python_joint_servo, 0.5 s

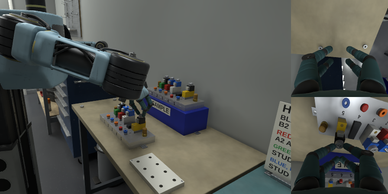R joints 73 29 -91 114 -125 75 147, 429 3 970, 31 20 -93, -53 85 0, 16, tips 18 -16 131, 19 16 131, -19 7 128, -19 -6 128. L joints 108 122 -114 132 -103 90 -142, 260 445 991, 0 0 -100, -91 -42 0, 32, tips 18 24 131, 19 -24 131, -19 -24 131, -19 24 131. Torso joints 781. Base. Camera 264 -788 1288, 20 93 -30, 98 -21 2
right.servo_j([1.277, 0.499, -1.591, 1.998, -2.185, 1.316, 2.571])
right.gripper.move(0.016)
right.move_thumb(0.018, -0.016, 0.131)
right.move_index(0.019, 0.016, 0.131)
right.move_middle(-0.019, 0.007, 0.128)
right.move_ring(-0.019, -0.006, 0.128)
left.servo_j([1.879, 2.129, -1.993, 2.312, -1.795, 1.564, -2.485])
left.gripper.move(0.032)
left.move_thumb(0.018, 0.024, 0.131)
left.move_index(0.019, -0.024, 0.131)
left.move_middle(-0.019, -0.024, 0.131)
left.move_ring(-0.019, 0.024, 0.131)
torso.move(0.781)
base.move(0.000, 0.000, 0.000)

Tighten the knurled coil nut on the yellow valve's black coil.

right.servo_j([1.325, 0.567, -1.614, 1.931, -1.891, 1.104, 1.743])
right.gripper.move(0.024)
right.move_thumb(0.018, -0.019, 0.131)
right.move_index(0.019, 0.021, 0.131)
right.move_middle(-0.019, 0.011, 0.128)
right.move_ring(-0.019, -0.011, 0.128)
left.servo_j([1.878, 2.131, -1.992, 2.312, -1.795, 1.563, -2.487])
left.move_thumb(0.018, 0.024, 0.132)
left.move_ring(-0.019, 0.024, 0.132)
